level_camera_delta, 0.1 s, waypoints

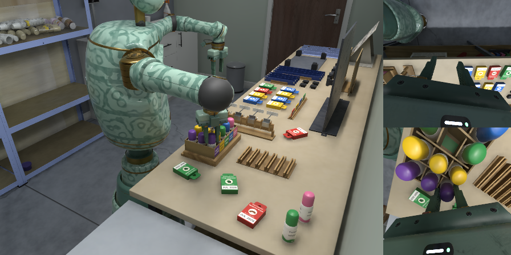R 67 598 1009, 1 100 1, 97 -1 23, 31. L 128 507 1565, 0 100 2, 71 -2 71, 50. Base. Camera 697, -1 48 88, 100 2 0

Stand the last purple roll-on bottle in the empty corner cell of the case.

R499507499500499501495 L500500500499501501500 B500500500
